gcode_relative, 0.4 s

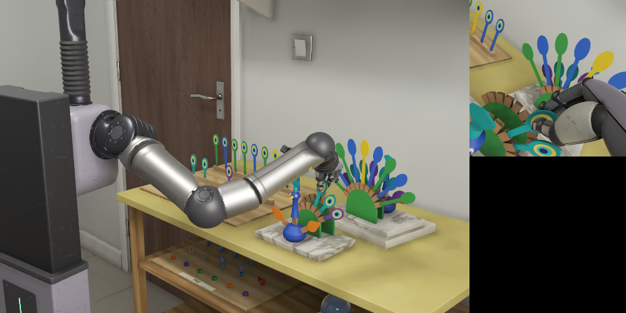R 406 -489 159, 21 30 -93, 98 -3 21, 0, tips 13 36 104, 20 45 105, 5 43 105, -8 36 46. Base. Camera -918 -1206 660, 77 58 -27, 60 -80 -1

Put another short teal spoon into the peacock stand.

G91 G1 X1.0 Y5.5 Z-16.2 A0.0 B0.0 C0.0 S0.3
